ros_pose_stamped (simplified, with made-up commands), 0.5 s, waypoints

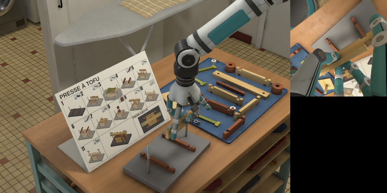R 538 359 200, 0 -1 -100, 99 -11 0, 8, tips 0 -12 145, 90 -29 145, 7 11 145, -7 11 145, -99 -33 140. Base. Camera 15 1333 1086, 46 -67 -59, -82 -57 -1
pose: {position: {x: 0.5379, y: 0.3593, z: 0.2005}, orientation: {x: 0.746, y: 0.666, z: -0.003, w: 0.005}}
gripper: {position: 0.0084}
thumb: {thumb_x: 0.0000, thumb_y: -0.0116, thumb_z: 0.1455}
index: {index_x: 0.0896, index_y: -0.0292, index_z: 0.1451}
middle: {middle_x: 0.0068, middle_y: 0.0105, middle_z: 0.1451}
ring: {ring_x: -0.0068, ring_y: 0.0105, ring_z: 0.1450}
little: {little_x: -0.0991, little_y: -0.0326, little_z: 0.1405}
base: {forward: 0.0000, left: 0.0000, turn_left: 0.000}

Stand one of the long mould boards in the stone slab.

pose: {position: {x: 0.5349, y: 0.3759, z: 0.0949}, orientation: {x: 0.724, y: 0.690, z: 0.000, w: 0.001}}
gripper: {position: 0.0000}
thumb: {thumb_x: 0.0000, thumb_y: 0.0069, thumb_z: 0.1330}
index: {index_x: 0.0893, index_y: -0.0292, index_z: 0.1453}
middle: {middle_x: 0.0008, middle_y: -0.0055, middle_z: 0.1351}
ring: {ring_x: -0.0008, ring_y: -0.0055, ring_z: 0.1350}
little: {little_x: -0.1010, little_y: -0.0332, little_z: 0.1395}
